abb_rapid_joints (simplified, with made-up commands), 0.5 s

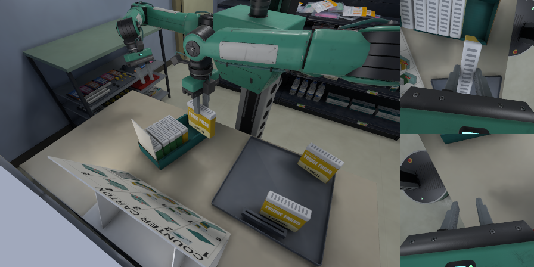R joints 103 74 -93 125 -71 78 -35, 454 -282 159, 4 34 -94, 100 -7 1, 34. L joints 119 31 -103 111 -66 84 -17, 493 88 214, -1 0 -100, -100 4 1, 28. Torso joints 578. Base. Camera 875 440 617, -51 -48 -71, -68 73 -1
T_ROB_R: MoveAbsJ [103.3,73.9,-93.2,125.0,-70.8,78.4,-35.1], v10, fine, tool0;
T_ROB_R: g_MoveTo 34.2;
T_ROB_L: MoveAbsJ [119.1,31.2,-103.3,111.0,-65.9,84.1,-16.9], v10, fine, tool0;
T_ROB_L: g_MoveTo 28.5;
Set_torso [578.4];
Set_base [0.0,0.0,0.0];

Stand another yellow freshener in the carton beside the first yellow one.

T_ROB_R: MoveAbsJ [103.4,73.8,-93.2,125.1,-70.7,78.4,-34.9], v10, fine, tool0;
T_ROB_L: MoveAbsJ [115.2,17.9,-103.3,105.8,-68.1,78.7,-10.6], v300, fine, tool0;
T_ROB_L: g_MoveTo 18.6;
Set_base [0.0,-0.1,0.0];
